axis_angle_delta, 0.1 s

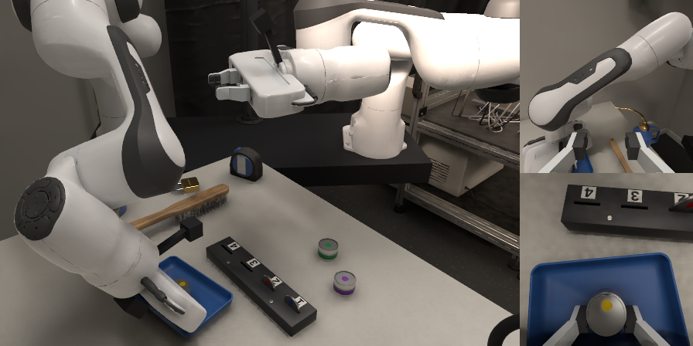R 711 -160 20, -34 41 -85, 77 64 0, 35. L 558 -78 301, 21 -98 0, -98 -21 1, 41. Camera 1228 -63 542, -86 6 -51, 7 100 0

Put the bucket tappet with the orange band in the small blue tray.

right position: -0.1 0.0 -0.1; rotation: -0.88 -0.48 -0.07 0.1; gripper: 4.9
left position: 0.0 0.0 0.0
